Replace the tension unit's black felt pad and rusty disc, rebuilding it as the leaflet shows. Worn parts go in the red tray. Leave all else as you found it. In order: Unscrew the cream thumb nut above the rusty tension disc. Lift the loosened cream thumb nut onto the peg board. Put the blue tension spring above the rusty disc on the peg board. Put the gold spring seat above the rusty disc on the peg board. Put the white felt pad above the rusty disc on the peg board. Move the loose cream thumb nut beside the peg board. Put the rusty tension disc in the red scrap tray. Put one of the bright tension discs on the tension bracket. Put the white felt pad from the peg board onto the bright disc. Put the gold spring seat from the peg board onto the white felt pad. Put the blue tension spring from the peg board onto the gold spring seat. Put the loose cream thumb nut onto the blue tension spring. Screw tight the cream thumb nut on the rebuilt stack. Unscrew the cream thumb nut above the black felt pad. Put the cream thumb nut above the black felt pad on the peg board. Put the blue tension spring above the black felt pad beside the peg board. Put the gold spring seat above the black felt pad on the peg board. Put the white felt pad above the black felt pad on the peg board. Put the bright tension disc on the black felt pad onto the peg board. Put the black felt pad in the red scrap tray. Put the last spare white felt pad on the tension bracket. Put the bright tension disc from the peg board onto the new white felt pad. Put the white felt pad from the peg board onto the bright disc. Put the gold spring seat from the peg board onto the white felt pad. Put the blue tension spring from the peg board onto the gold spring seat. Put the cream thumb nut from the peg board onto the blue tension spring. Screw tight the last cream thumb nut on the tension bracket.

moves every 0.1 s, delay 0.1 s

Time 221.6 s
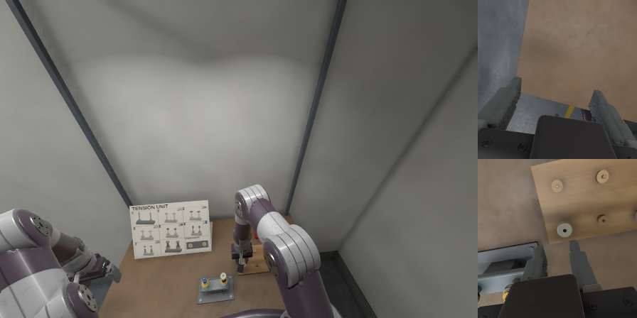C533 R501713343500600501599500511033e510590329 L372682310501600500597500523094e400565285

R468465481499500500497
R464470480
R461476479
R460483476
R458489476
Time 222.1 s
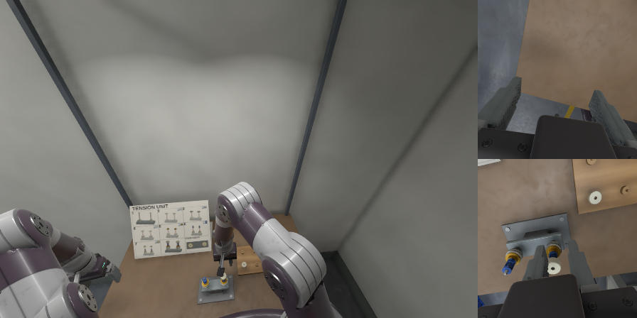C533 R483697333501600501599499511030e501575315 L372682310501600500597500523094e400565286

R457499476
R459508476
R468513481
R480512487500500501500
R491507493
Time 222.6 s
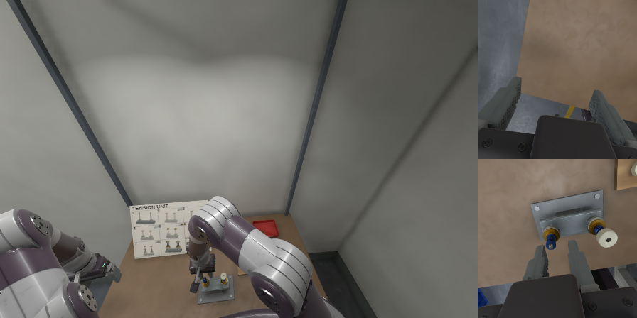C533 R463699322501600500599499511030e488578306 L372682311501600500597500523094e401565286

hold
R501500499
hold
hold
hold
hold
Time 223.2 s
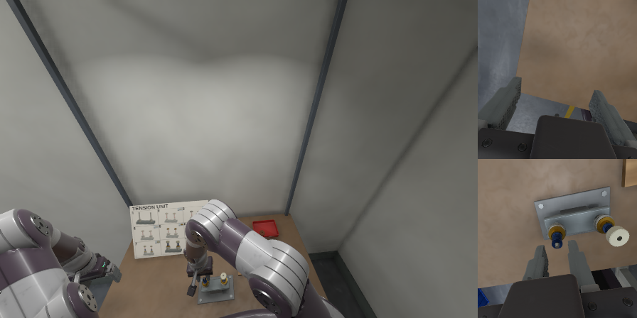C533 R461700321500600500599500511030e486580305 L372682311501600500597500523094e401565286

R500499500
hold
hold
hold
R502510500
R502520500
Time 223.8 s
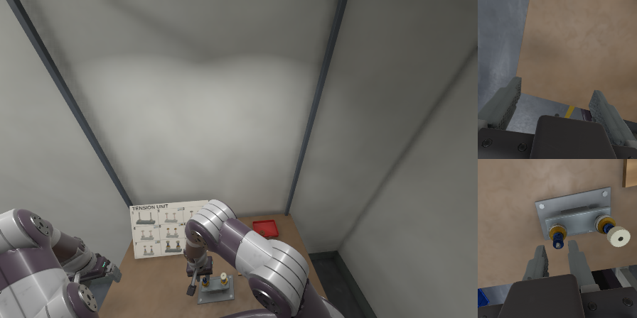C533 R461701321500600500599500511030e486580305 L372682311501600500597500523094e401565286

R501522500
R501517500
R501509499
hold
hold
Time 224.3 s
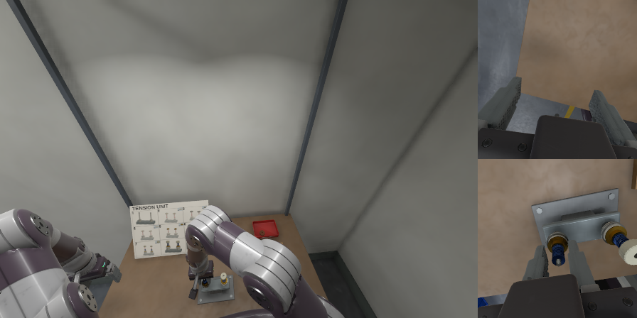C533 R461710321500600500599500511030e483588307 L372682310501600500597500523094e401565286

R501499499500500500480
R501499500
hold
hold
hold
R501499499500500501494
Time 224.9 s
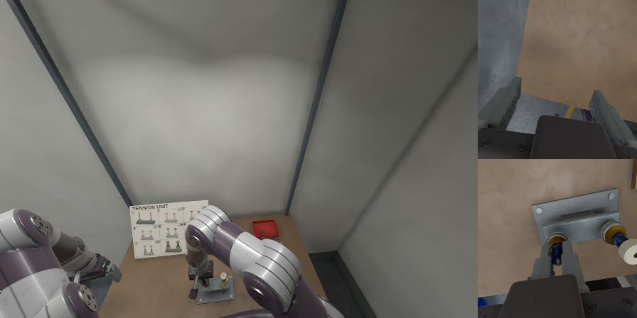C533 R461710321500600500599500511015e483588307 L372682311501600500597500523094e401565286

hold
R501499500500500500500
hold
hold
R501490499
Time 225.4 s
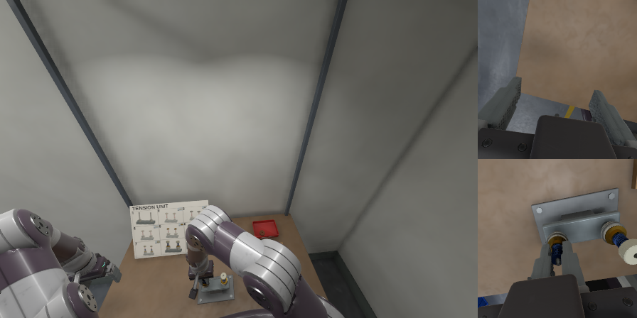C533 R461710321500600500599500511015e483588307 L372682311501600500597500523094e401565286

R501480499
R501472500
R502469501
R512473510
R524481520
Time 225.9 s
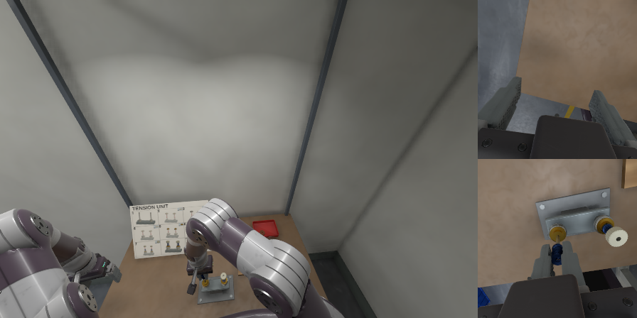C533 R462698322499600500599501511015e487579305 L372682311501600500597499523094e401565286

R532492529
R537502534
R538509534
R537514533
R536518532
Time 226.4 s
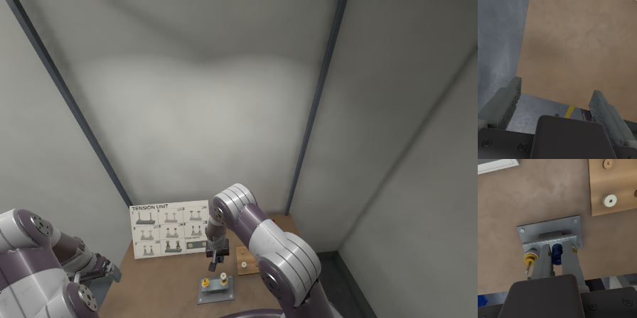C533 R478697339499600499599501511015e498576315 L372682310501600500597500523094e400565286

R536521531
R535524530
R533528529
R531531527
R529531525
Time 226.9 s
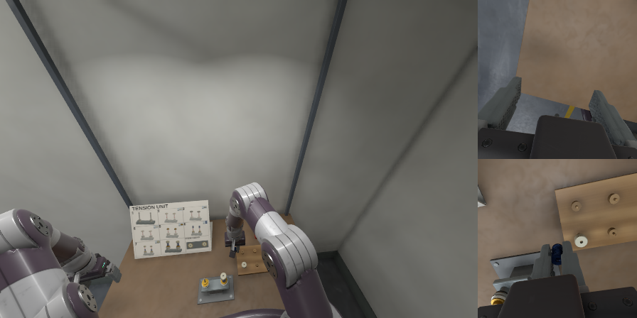C533 R496710356500600499599500511015e508588329 L372682310501600500597500523094e400565285

R523526519
R516519513
R509510506
hold
hold
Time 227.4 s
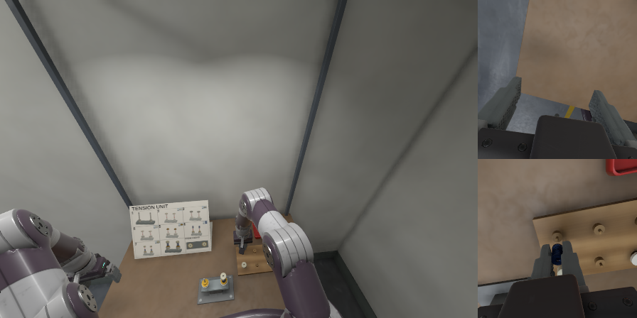C533 R504720363500600500599500511015e515600336 L372682310501600500597500523094e400565285

hold
R500508499
R500516499
R501516499
R501512499
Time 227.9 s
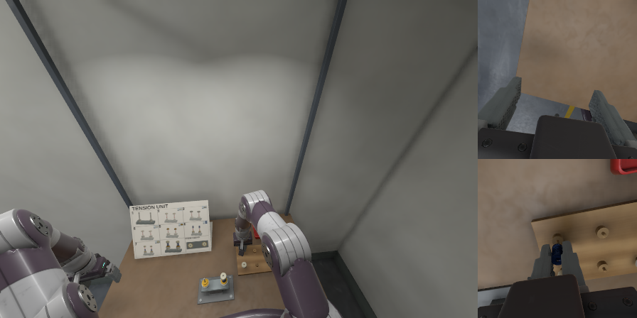C533 R504725363500600500599500511015e514603337 L372682310501600500597500523094e400565285

R501509499
R501507499500500501515
R501504499500500500511
R501501499500500500500
hold
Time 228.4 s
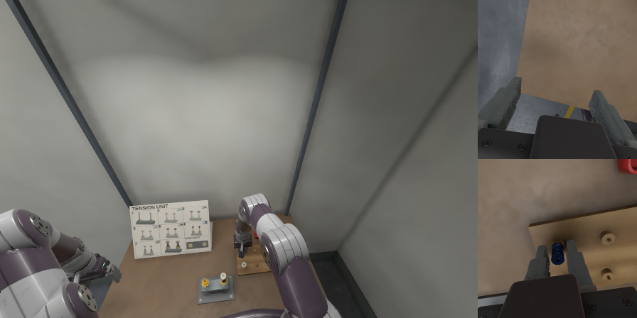C533 R504729363500600500599500511026e514608338 L372682310501600500597500523094e400565285

hold
hold
R501487499
R500474498
R494466492
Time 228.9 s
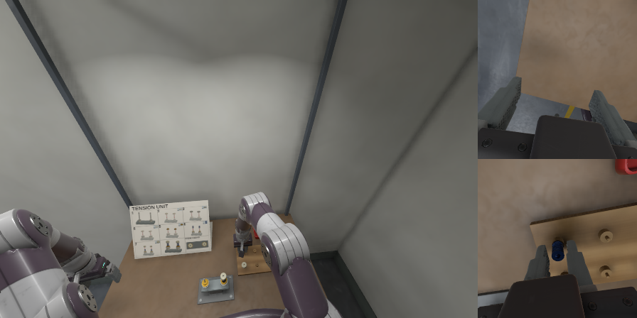C533 R504725363500600500599500511026e514606337 L372682310501600500597500523094e400565285

R486465485500500500503
R478466478
R473469473
R470473470
R469475468499500500505
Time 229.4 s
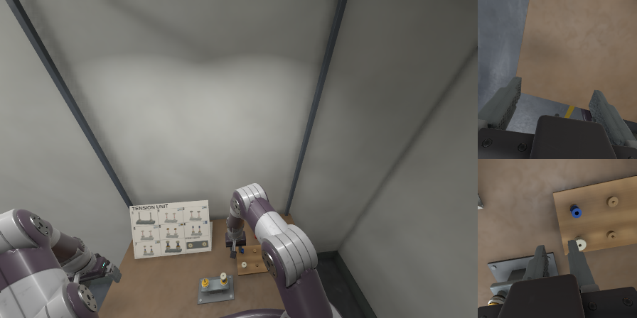C533 R493708353500600501599500511029e509589329 L372682310501600500597500523094e400565286

R468478467
R467482466
R465487465
R465491465
R465496465
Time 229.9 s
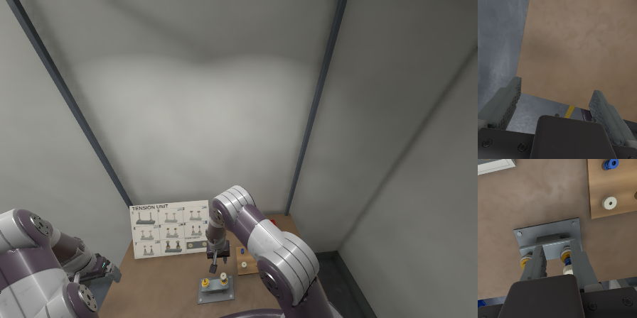C533 R475699336500600500599500511034e497579316 L372682310501600500597500523094e400565286

R466501466
R473504472
R481505481
R491503490500500501500
R498501496
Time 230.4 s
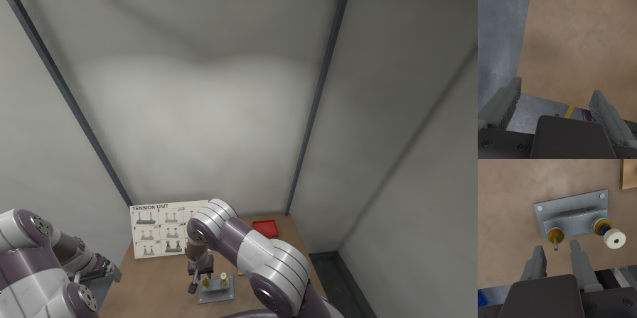C533 R462700322501600500599499511034e487580306 L372682311501600500597500523094e401565286

hold
hold
R501507499
R501516498
R501523498
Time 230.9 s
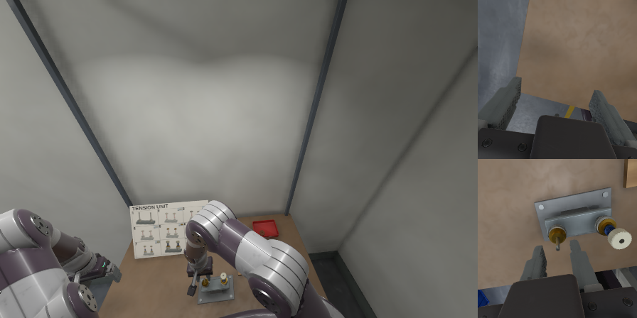C533 R461703321500600500599500511034e486581305 L372682311501600500597500523094e401565286

R501525499
R502520499
R502513499
R502506499
hold
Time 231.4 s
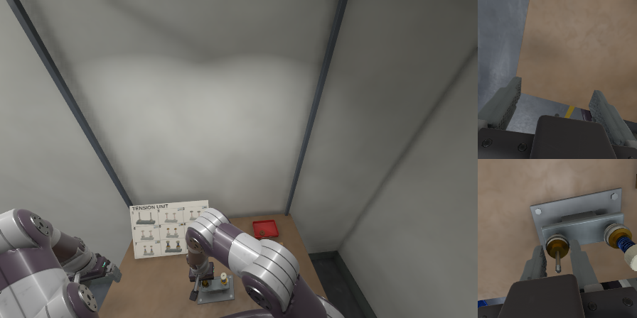C533 R461713321500600500599500511034e483591307 L372682310501600500597500523094e401565286

hold
R501499499500500500479
hold
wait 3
R501499500500500500493
R501499500500500500504
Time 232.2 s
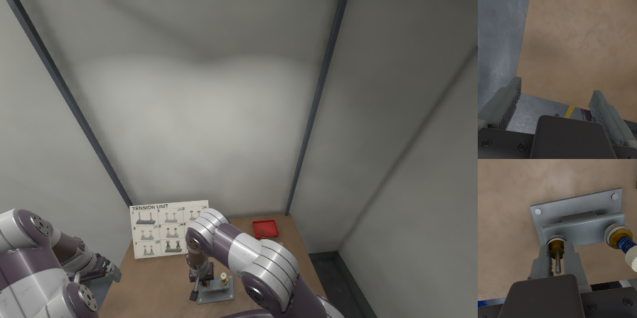C533 R461713321500600500599500511019e483591307 L372682311501600500597500523094e401565286

R501499499
hold
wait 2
R501488499
R501475500
R501466500
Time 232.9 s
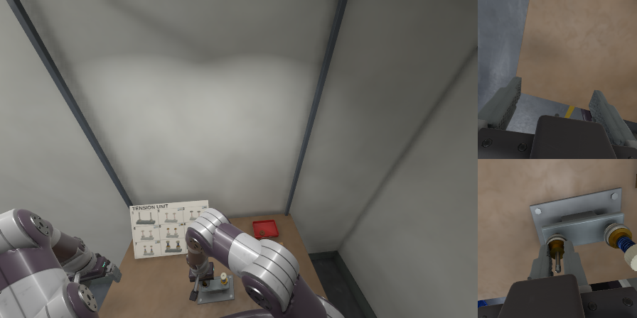C533 R461711321500600500599500511019e483590307 L372682310501600500597500523094e401565286

R504463500
R518468506
R534477514
R546489518
R551498520
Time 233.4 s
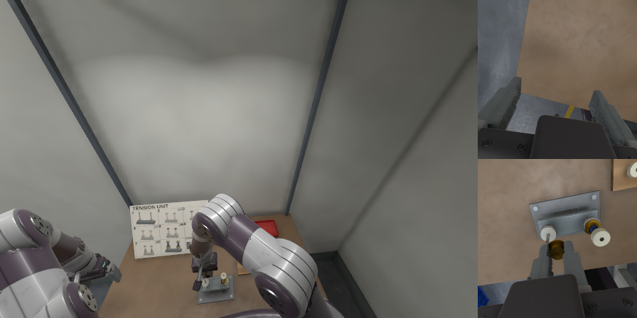C533 R468695324499600500599501511019e492575307 L372682311501600500597499523094e401565286

R552505520
R552510520
R550514520
R550518519
R549522518
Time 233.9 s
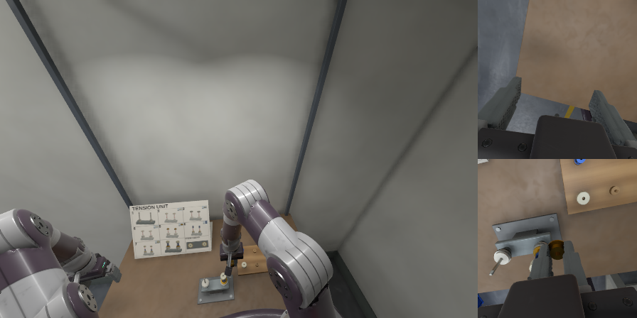C533 R494699336500600499599500511019e507575318 L372682310501600500597499523094e400565286

R547525518
R545528517
R542530516
R533526512501500500500
R523520508
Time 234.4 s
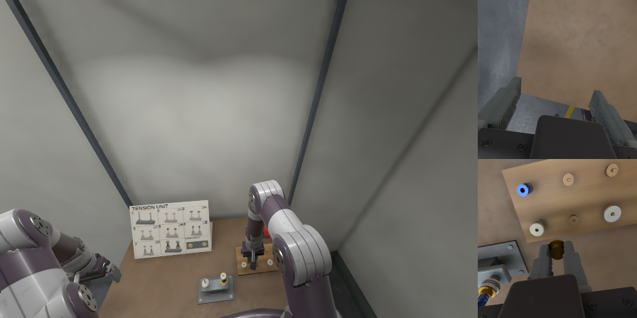C533 R517713345500600499599500511019e522588332 L372682310501600500597500523094e400565285

R513510504
R505503501
hold
hold
R501511499
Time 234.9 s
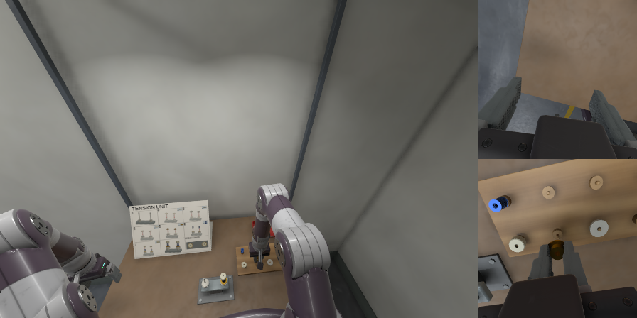C533 R523718348500600500599500511019e527593335 L372682310501600500597500523094e400565285

R501523500
R501524500
R501518500
R501513499
R501510498500500500514
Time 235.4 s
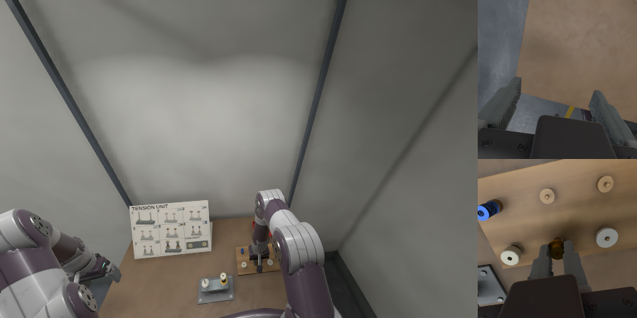C533 R523728348500600500599500511019e526602337 L372682310500600500597500523094e400565285

R501506499500500500511
hold
R501499499
hold
hold
R501492499
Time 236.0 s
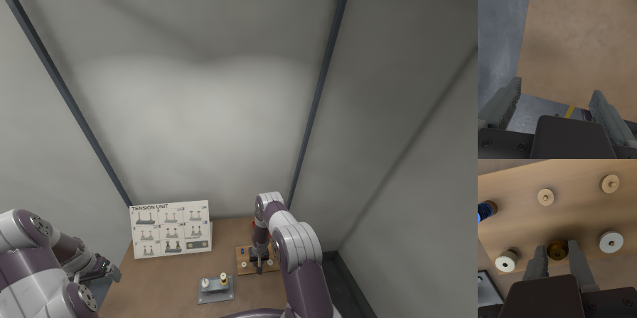C533 R523730348500600500599500511030e526604337 L372682310501600500597500523094e400565285

R500484499
R495476497
R488471494500500500505
R478466490
R470465486500500500504
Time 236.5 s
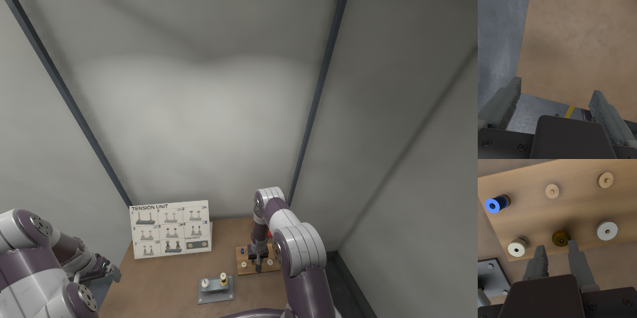C533 R521721347500600500599500511035e524595335 L372682310500600500597500523094e400565285

R464467484
R461469483499500500505
R459473482
R458476481
R457479480
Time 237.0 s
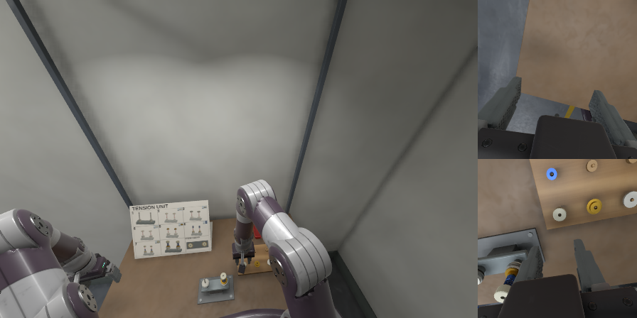C533 R502704339501600501599499511044e511580323 L372682310501600500597500523094e400565286

R455483480
R454488480
R453493479
R453500479
R455506480500500501500
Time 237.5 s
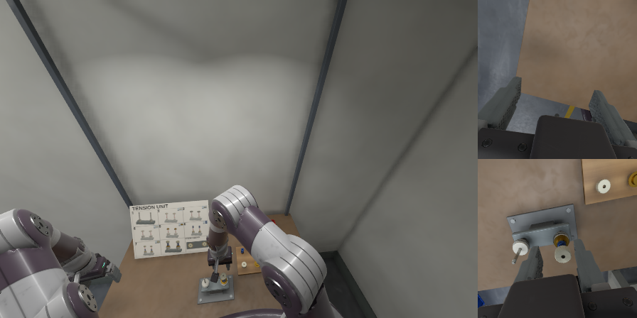C533 R478697328501600500599499511044e496575310 L372682310500600500597500523094e401565286

R465509484
R476508488
R488505493
hold
hold
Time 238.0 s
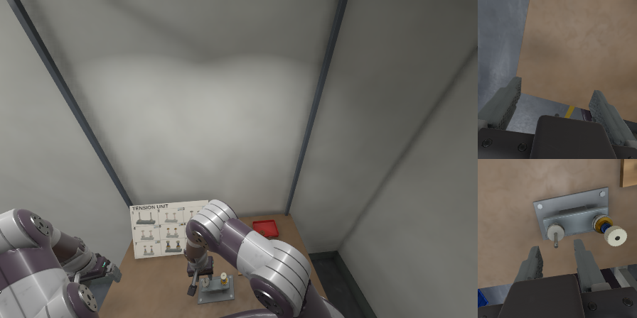C533 R462700321501600500599499511044e487580304 L372682311501600500597500523094e401565286

hold
R500509500
R500519500
R501526500
R501528500
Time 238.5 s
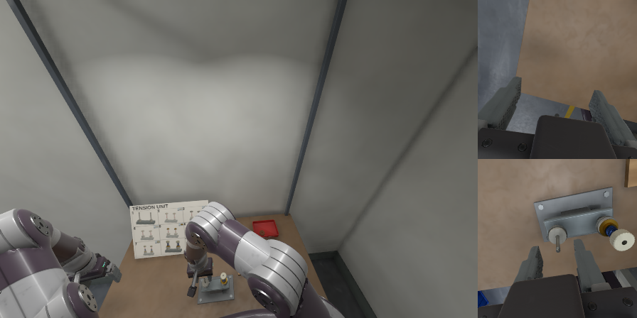C533 R461704321500600500599500511044e485584306 L372682311501600500597500523094e401565286

R502523499
R502515499
R501507499
hold
hold
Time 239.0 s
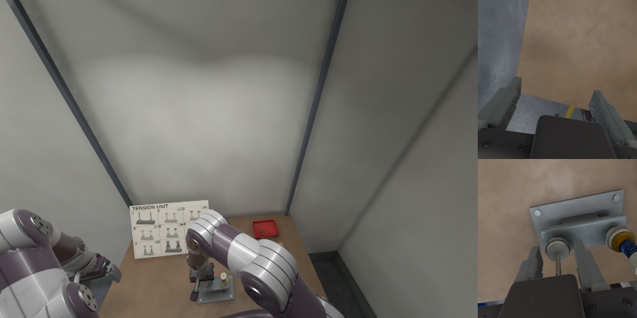C533 R461715321500600500599500511044e482593307 L372682310501600500597500523094e401565286

R501498499500500500479
hold
hold
hold
hold
R501500500500500500493
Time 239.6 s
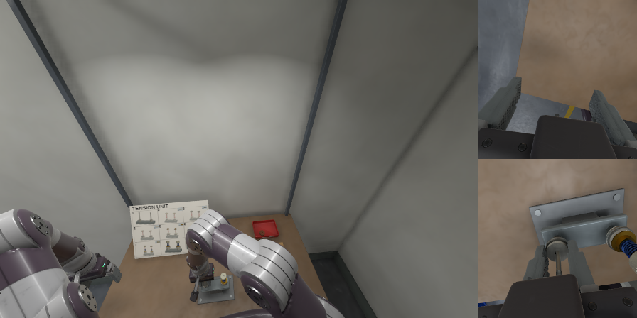C533 R461715321500600500599500511029e482593307 L372682311501600500597500523094e401565286

R501500500500500500504
hold
R501499499
hold
hold
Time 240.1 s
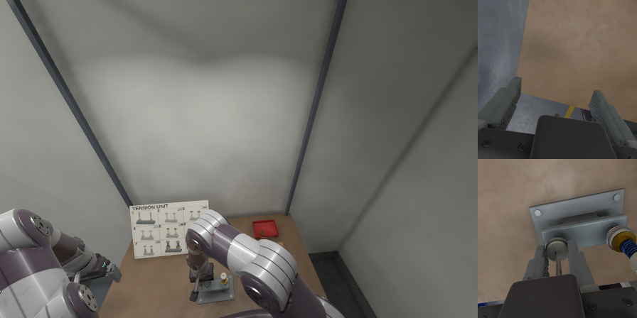C533 R461715321500600500599500511029e482593307 L372682311501600500597500523094e401565286

R501487500
R501473500
R501463499
R503461501
R515469510
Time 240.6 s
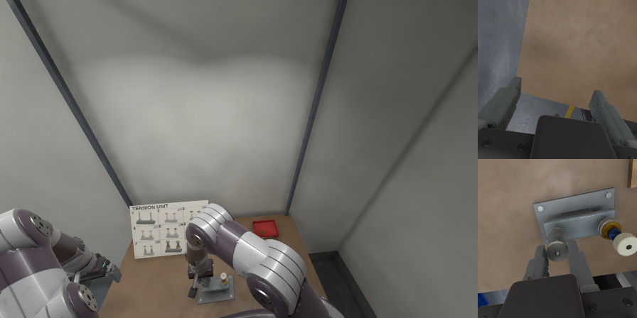C533 R461703321500600500599500511029e485585306 L372682311501600500597499523094e401565286

R529481520
R539493526
R542501528500500500500
R543506528
R542508528
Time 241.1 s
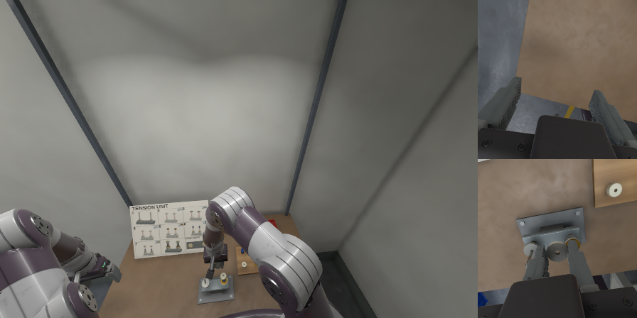C533 R477698333499600499599501511029e496577312 L372682311501600500597500523094e401565286

R542511528
R542513528
R542515528
R542517527
R541519527
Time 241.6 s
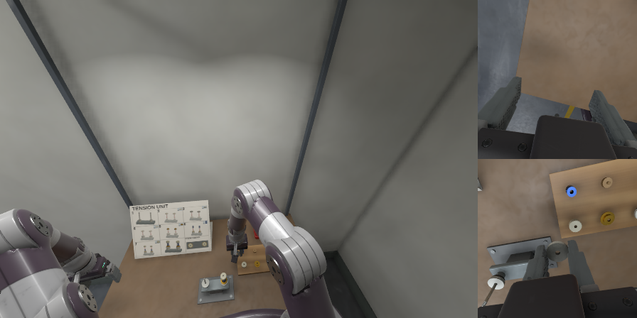C533 R499704349499600499599501511029e510582325 L372682310501600500597500523094e400565286

R540520527
R538521526
R536522524
R530519519
R521514513
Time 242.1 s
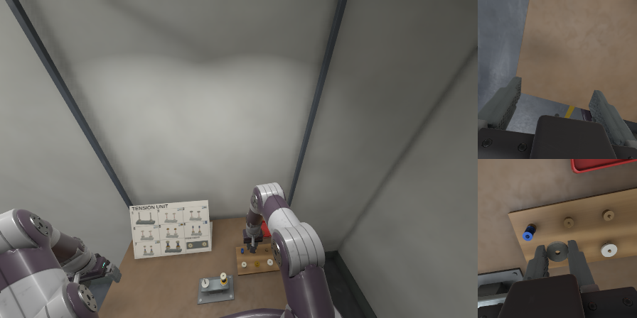C533 R518716363500600499599500511029e523593336 L372682310501600500597500523094e400565285

R511507506
hold
hold
R501499499
R501501499
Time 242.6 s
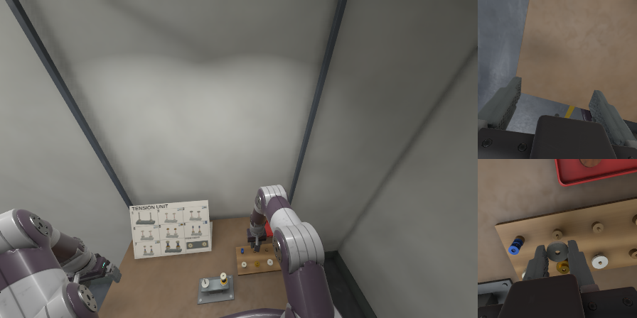C533 R521718366500600500599500511029e527597338 L372682310501600500597500523094e400565285

R501508499
R501516499
R501519499
R501519499
R501514499
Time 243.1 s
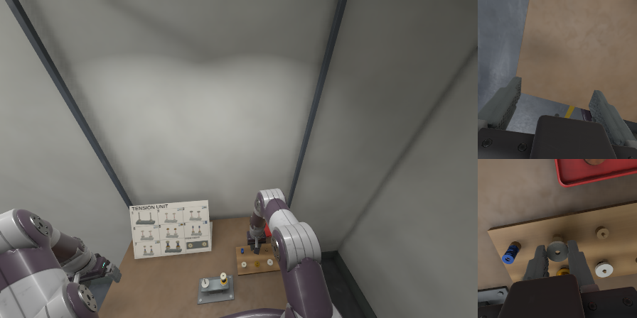C533 R522725365500600500599500511029e527603339 L372682310500600500597500523094e400565285

R501509499
R501507499
R500507499500500500514
R500504499500500500511
hold
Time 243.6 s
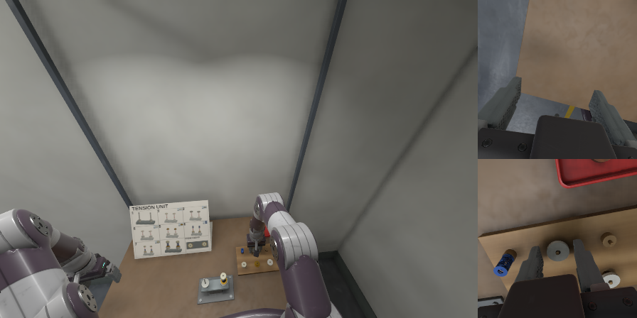C533 R521731366500600500599500511042e527608340 L372682310500600500597500523094e400565285

R501499499
hold
hold
R501491499
R500482499
R493475494
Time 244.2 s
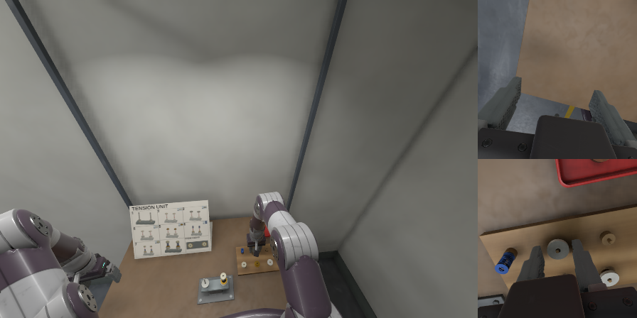C533 R521728365500600500599500511040e527607340 L372682310501600500597500523094e400565285

R485471487500500500503
R476467481
R468466477500500500504e476466486 Le500501501
R464469473
R462472472
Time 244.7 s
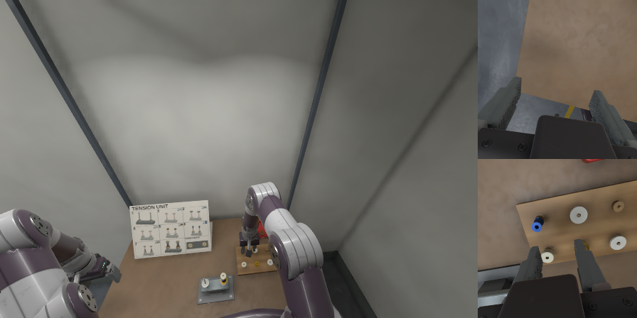C533 R510712357500600501599499511045e519592334 L372682310501600500597500523094e400565286

R461475471
R460477470
R459480469
R458483468499500501503
R457488468
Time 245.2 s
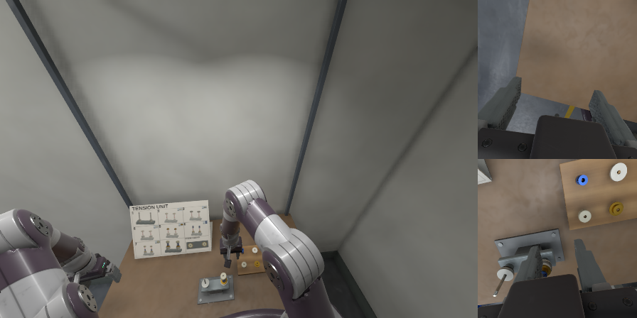C533 R488700341501600501599499511045e505579321 L372682310501600500597500523094e400565286

R457492468
R457498468
R458503469
R466506474
R476507481
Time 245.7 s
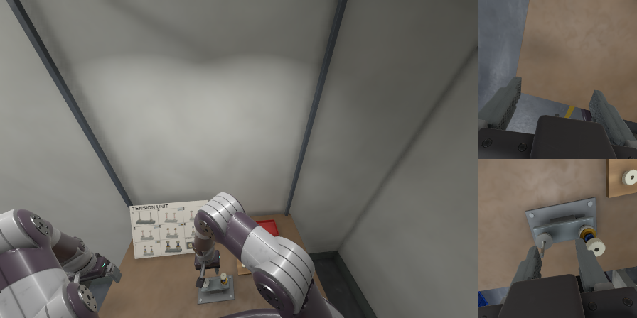C533 R466699325501600501599499511048e490578308 L372682311501600500597500523094e401565286

R488504490
R497501496
hold
hold
R501510499
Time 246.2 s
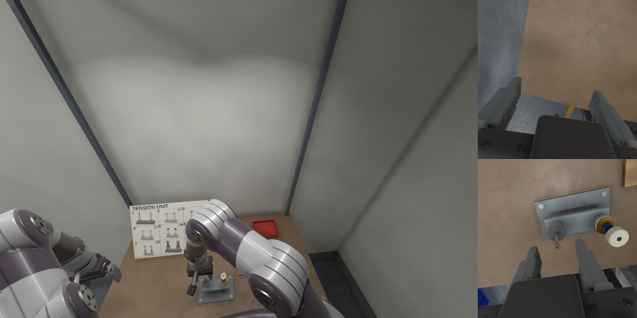C533 R461700321500600500599500511048e486580305 L372682311500600500597500523094e401565286

R500522499
R501530499
R501532499
R502527499
R502518499
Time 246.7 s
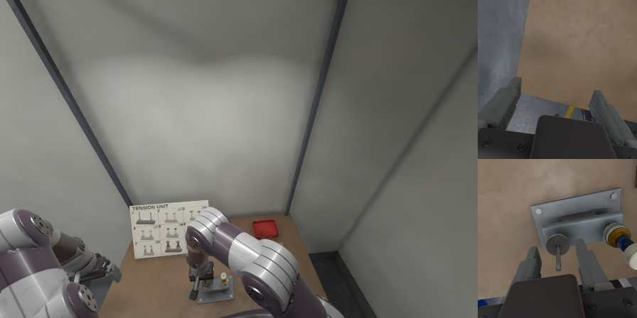C533 R461714321500600500599500511048e483590307 L372682311501600500597500523094e401565286

R501508499
R501502499
hold
R501499500500500500479
hold
